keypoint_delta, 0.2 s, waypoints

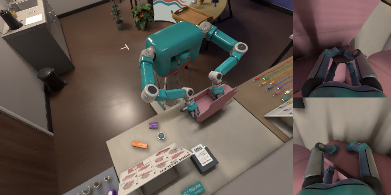R 258 996 483, 31 81 -50, 30 41 86, 13, tips 0 -19 120, 19 0 120, 0 7 115, -6 0 118. L 469 988 610, 26 85 -45, 92 -36 -15, 1, tips 0 7 122, 9 0 122, 0 -7 122, -9 0 123. Base. Camera 1035, -9 82 56, 99 11 0

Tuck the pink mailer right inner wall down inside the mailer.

R499507498504505510496494488t500514492i476500486m500488491r525500481 L501502499497502502505499501t500489494i485502491m501513493r514502492 B500500500
